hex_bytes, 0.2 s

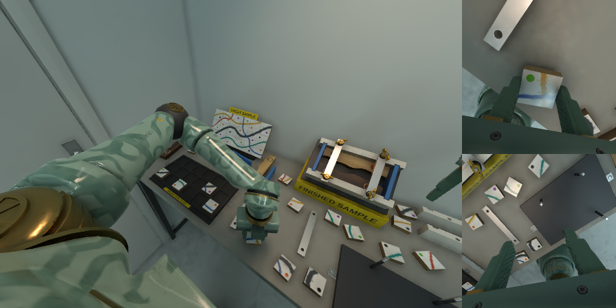R 401 240 144, -1 100 0, 52 0 -85, 64. L 71 503 214, 0 100 0, 100 0 -8, 45. Base. Head 36 39. Camera 547, 0 63 78, 100 0 0

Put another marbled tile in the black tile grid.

8008008008008008006BD9596F77677FC804AAFAE9800800800800800
